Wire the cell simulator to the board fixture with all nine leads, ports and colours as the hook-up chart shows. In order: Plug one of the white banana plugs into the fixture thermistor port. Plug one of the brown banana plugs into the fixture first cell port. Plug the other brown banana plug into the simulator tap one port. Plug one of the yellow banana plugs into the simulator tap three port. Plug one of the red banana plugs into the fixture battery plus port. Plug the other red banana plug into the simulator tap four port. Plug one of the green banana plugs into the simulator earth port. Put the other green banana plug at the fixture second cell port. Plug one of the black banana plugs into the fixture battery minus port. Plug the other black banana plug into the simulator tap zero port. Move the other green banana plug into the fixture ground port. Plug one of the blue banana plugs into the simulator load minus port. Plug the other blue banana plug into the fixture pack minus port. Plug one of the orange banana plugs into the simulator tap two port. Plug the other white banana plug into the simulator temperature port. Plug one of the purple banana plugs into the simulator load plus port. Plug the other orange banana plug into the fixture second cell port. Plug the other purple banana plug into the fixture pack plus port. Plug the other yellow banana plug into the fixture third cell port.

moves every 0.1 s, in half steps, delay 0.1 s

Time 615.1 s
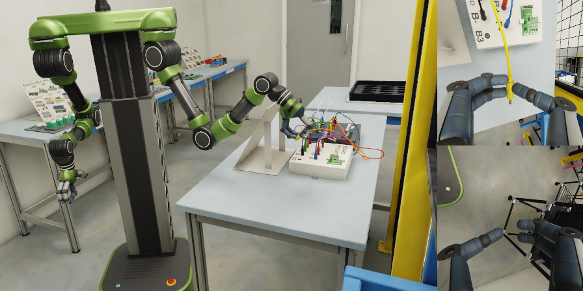C521 R331675559502584445503445416020t500481629i512518630m488518631e329612661 L568613549527596502576480438005t500511627i512489631m488489631e481620587

R497538501e500540500 Le521526488
R497532501e500532500 L497498501e518520491
R497526501e500526500 Le513518492
R499520502e500520500
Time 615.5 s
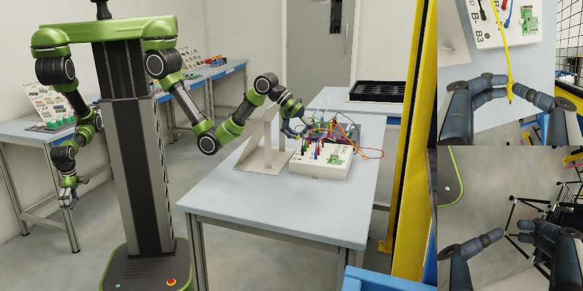C521 R331682559502584445503445416020t500481629i512518630m488518631e329620661 L568613549527596502576480438005t500511627i512489631m488489631e485624585

R500514500
hold
hold
hold
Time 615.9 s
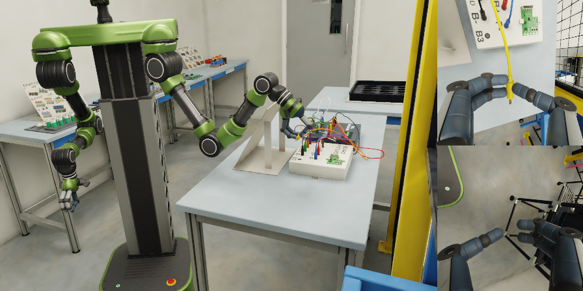C521 R332685559502584445503445416020t500481629i512518630m488518631e328622661 L568613549527596502576480438005t500511627i512489631m488489631e487626584

R497500501
hold
L499504504504498495500
L501508509508494490500
L504516520517490480500
L507522534526486473500
